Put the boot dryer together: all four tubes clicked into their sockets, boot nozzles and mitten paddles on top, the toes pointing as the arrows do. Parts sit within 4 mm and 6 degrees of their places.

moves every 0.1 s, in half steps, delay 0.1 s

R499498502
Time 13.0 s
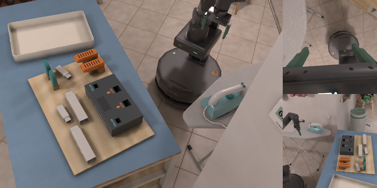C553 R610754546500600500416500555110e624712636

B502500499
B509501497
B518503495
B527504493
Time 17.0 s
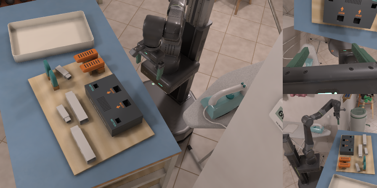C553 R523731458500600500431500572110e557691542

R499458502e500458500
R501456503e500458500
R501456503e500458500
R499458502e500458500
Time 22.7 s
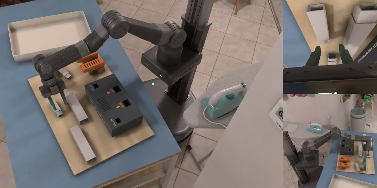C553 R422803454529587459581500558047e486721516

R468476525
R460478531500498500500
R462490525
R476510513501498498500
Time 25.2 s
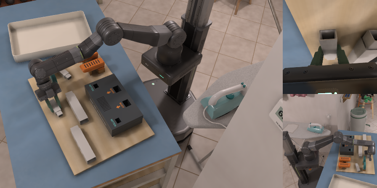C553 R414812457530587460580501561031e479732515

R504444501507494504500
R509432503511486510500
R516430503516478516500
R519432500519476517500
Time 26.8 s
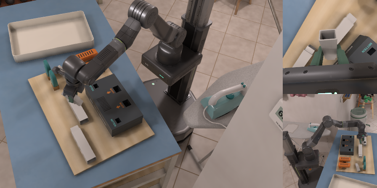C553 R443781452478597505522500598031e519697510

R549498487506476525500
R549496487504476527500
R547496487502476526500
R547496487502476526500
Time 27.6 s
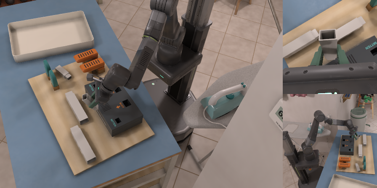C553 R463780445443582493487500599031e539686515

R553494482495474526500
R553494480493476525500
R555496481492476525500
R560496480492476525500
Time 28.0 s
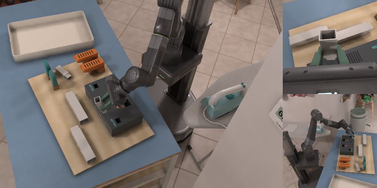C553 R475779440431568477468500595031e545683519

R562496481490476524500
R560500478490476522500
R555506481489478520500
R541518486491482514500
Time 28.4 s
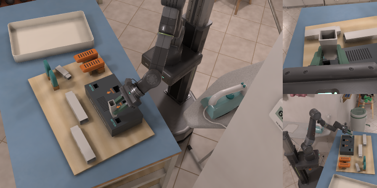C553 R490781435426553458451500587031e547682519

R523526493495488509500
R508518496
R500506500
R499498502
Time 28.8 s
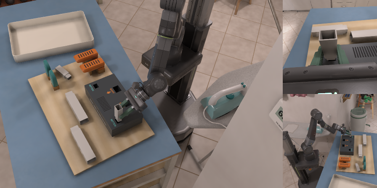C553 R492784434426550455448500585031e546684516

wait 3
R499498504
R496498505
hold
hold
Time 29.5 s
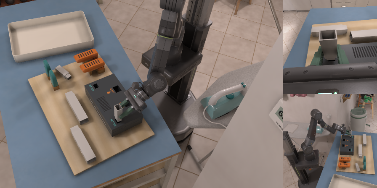C553 R491784435426550455448500585031e546684516

hold
R499502502
R500508500497500501500
R500510500
R499512502
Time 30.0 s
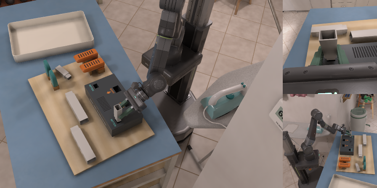C553 R491786434426549455448500585031e545685515

R501514503
R501516503
R499520502
R499522502
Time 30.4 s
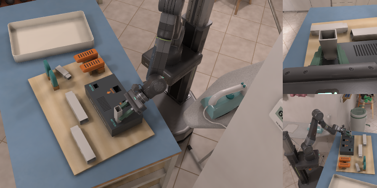C553 R491790434426549455448500585031e544687512

R499520502
R499516502
R499518502
R499524502
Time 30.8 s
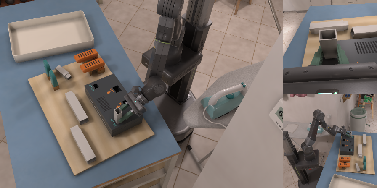C553 R491792434425548454448500585031e543688510

hold
hold
R499512502
R499502502
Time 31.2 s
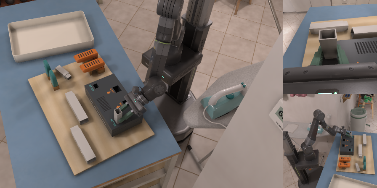C553 R491792434425548454448500585031e543688510

R499498502
hold
R499496502
hold
hold
R499496502501500496515
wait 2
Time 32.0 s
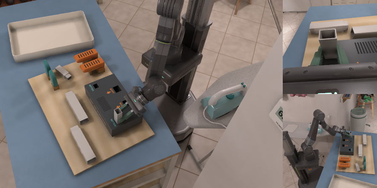C553 R491792434425548454448500585031e543688510

hold
hold
hold
R515490512
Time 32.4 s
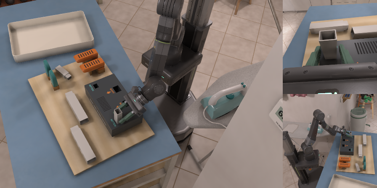C553 R491792434426549455448500585046e543687511

R538474526
R548454531503492497500
R541434523508480488500
R521424512512474483500
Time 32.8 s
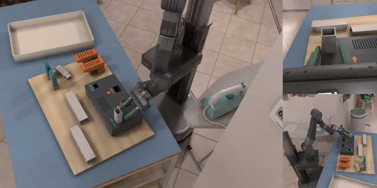C553 R499784439429552452444500583046e549680523

R504422501514470484500
R494432494513472487512
R487448489510478491500
R483462488509482492500
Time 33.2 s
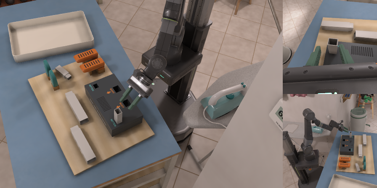C553 R499769438447564445428500570046e553674538

R480466489511482493500
R475472487511482493500
R471480486511482493500
R467484485513480492500
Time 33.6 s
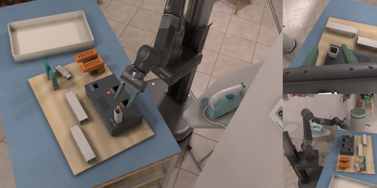C553 R493761435460571443418500557058e553674539

R460488480515476493500
R452490475518472491500
R447494471518468491500
R447496471518468491500
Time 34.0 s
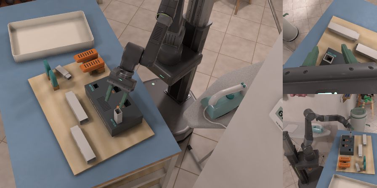C553 R484759430474580445409499542058e546677531

R446500473519468494500
R446502473521468495500
R445504475520468496500
R443506474520470498500
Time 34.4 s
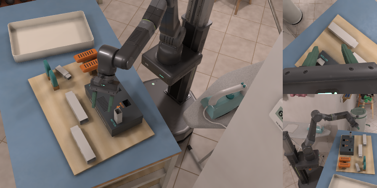C553 R470760422493589455401500515058e533686518

R445512477520470498500
R445522477520470498500
R450534479521470501500
R455544483520470503500
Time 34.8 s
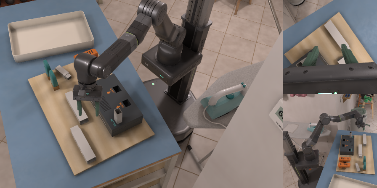C553 R458765417503595470400500492058e520702503

R466556488520470505500
R475566493519470507500
R482574496519468507500
R487578500519470507500
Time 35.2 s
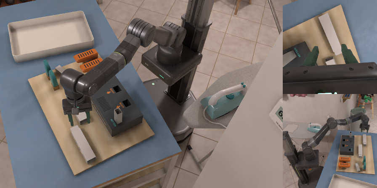C553 R452780414505599486405500468058e513719491

R489580502516472508500
R490578503516472508500
R495570502513480506500
R497558501507488504500
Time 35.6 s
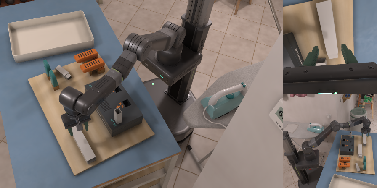C553 R450795414502600498413500451058e511731484

R499532504503494503500
hold
hold
hold
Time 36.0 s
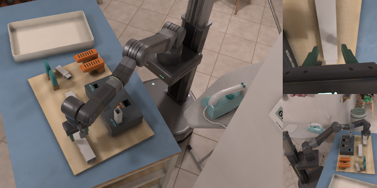C553 R449802415500600500415500448058e511732483

hold
hold
R502514501
R504530499
R504540499
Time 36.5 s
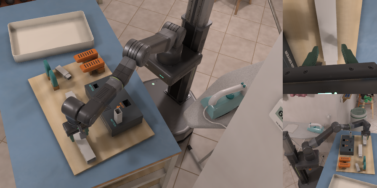C553 R450805414500600500415500448058e511733483

R501542503
R499536502
R499526502
R501516503
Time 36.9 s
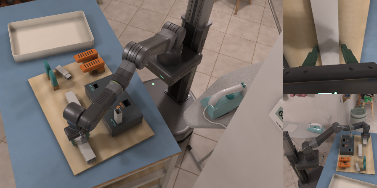C553 R450813414500600500415500448058e510736482

R501508503
hold
hold
R501498503499500502460
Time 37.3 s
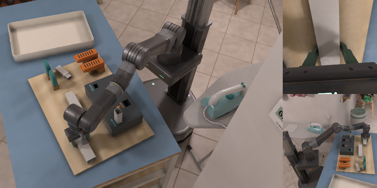C553 R450815414500600500415500448058e510736482

R501498503500500500460
R501496503500500500460
R499498504500500500460
R499498502498500499490
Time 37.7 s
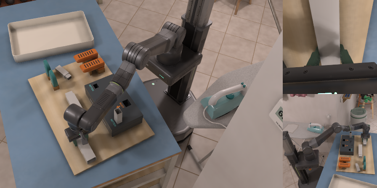C553 R450815414500600500415500448044e510736482

R499498502498500499490
R501492503500500500490
R501466503498502499500
R504434501494504498500
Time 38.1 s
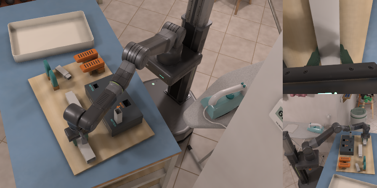C553 R450812414500600499414500448044e510734483

R506410502489512494500
R509398499484518490500
R509394499480520489500
R509394499478522490500
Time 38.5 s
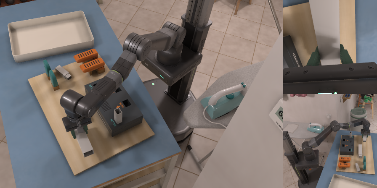C553 R451788413506599486408500461044e511723489

R509394499477524492500
R508392496477524492500
R508392496475524492500
R507396498475526493500
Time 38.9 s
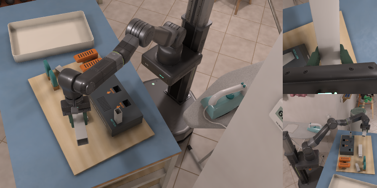C553 R453765412507594467402500479044e514711497

R506396500474526495500
R507398498473524497500
R507400498475524498500
R510400497475526500500
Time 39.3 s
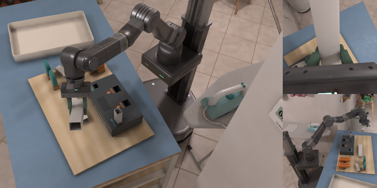C553 R454745412502587450400500496044e519699507

R517404500474526502500
R530410504474524502500
R549426506474524502500
R564442509475526504500
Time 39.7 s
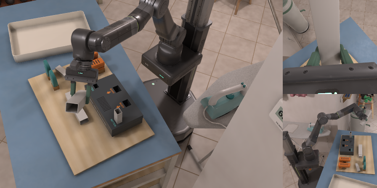C553 R461726412490575435401500516044e530687518

R576460513475526506500
R583476516474524508500
R583492516476526509500
R581498515478526509500
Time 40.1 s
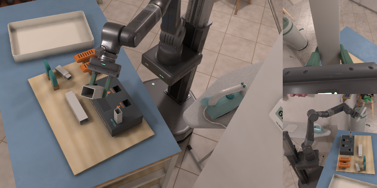C553 R480721415469559426408499538044e547676534

R571502514480522508500
R561502513483518507500
R553502512485516507500
R549506511487514508500
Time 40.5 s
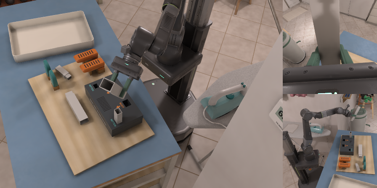C553 R494721417455547424414499551044e555673543

R545512509487512506500
R541514510487512506500
R539516509487514506500
R541528510487516508500
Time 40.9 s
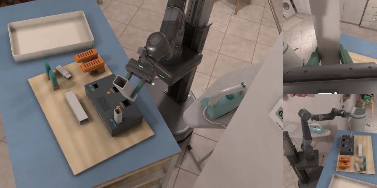C553 R502725419447539425419500558044e557672545

R541542510486516510500
R537554509485518512500
R529570508482522515500
R523584508481522517500
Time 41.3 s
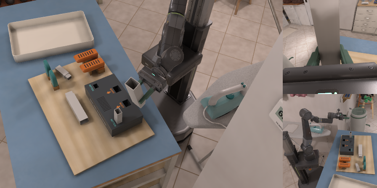C553 R511740421431523432430500571044e557674537

R514592507481522517500
R508592507483522518500
R506588506486522516500
R506580508488520515500
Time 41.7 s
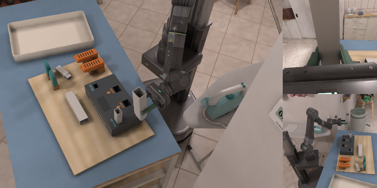C553 R513758422420508441441500580044e557684514

R504566508492516512500
R502548505495510509500
R501522504
hold
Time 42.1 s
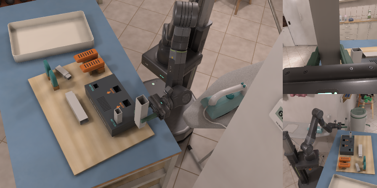C553 R514769422415500447447500585044e558692501

hold
hold
B499498500
B496490500
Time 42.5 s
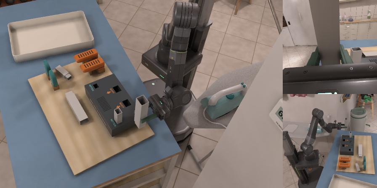C553 R514769423415500447447500585044e558692502

B491476500
B485463500
B481453500
B480449500
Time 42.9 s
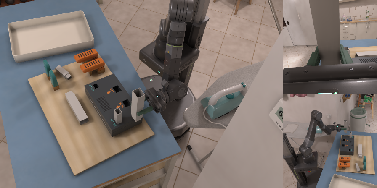C553 R508769438415500447447500585044e552692517

B481450500
B483456500
B487466500
B492480500
